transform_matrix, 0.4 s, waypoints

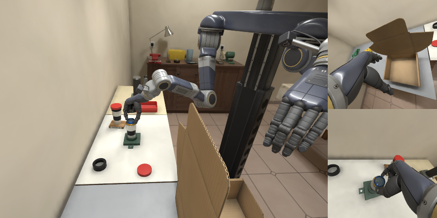R 541 -220 921, 23 9 -97, 37 -93 1, 24, tips 15 19 124, 15 71 126, 7 45 63, -10 42 56, -22 42 51. L 464 323 1145, 0 0 -100, -100 0 0, 96, tips 15 12 123, 21 -106 124, 4 -106 125, -13 -107 122, -28 -104 102. Base. Camera 846 393 1342, -56 -68 -47, -79 61 5
right matrix: 0.898 0.375 0.230 0.541 0.365 -0.927 0.085 -0.220 0.245 0.007 -0.970 0.921; gripper: 0.024; thumb: 0.015 0.019 0.124; index: 0.015 0.071 0.126; middle: 0.007 0.045 0.063; ring: -0.010 0.042 0.056; little: -0.022 0.042 0.051
left matrix: 0.000 -1.000 -0.003 0.464 -1.000 0.000 -0.003 0.323 0.003 0.003 -1.000 1.145; gripper: 0.096; thumb: 0.015 0.012 0.123; index: 0.021 -0.106 0.124; middle: 0.004 -0.106 0.125; ring: -0.013 -0.107 0.122; little: -0.028 -0.104 0.102
base: 0.000 0.000 0.000

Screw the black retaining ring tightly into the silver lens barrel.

right matrix: 0.841 0.506 0.194 0.561 0.495 -0.863 0.103 -0.211 0.219 0.009 -0.976 0.943; gripper: 0.054; thumb: 0.015 -0.003 0.125; index: 0.015 0.095 0.126; middle: 0.007 0.043 0.070; ring: -0.010 0.041 0.062; little: -0.021 0.039 0.055
